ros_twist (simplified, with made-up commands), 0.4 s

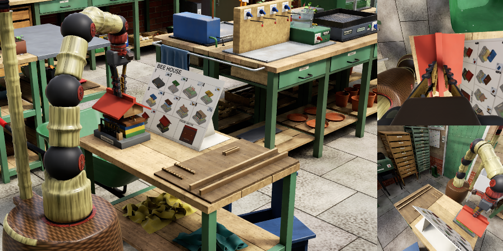R 515 382 204, 0 0 -100, 100 3 0, 15. Base. Camera -760 -1545 952, 60 71 -37, 76 -65 -1

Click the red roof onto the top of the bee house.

twist: {linear: {x: 0.000, y: -0.024, z: -0.024}, angular: {x: 0.00, y: 0.00, z: 0.00}}
gripper: {position: 0.000}
cmd_vel: {linear: {x: 0.000, y: 0.000}, angular: {z: 0.000}}
